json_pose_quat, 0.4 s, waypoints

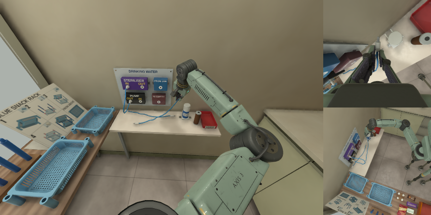R 778 -295 175, 42 -13 -90, -81 -51 -30, 9. Base. Head -16 38. Camera 239 -24 562, 76 -22 -61, -28 -96 0
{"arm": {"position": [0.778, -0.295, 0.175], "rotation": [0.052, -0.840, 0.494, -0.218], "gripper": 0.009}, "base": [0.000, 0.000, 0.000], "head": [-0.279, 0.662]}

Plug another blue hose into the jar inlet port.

{"arm": {"position": [0.781, -0.273, 0.218], "rotation": [0.014, -0.913, 0.366, -0.176], "gripper": 0.000}}
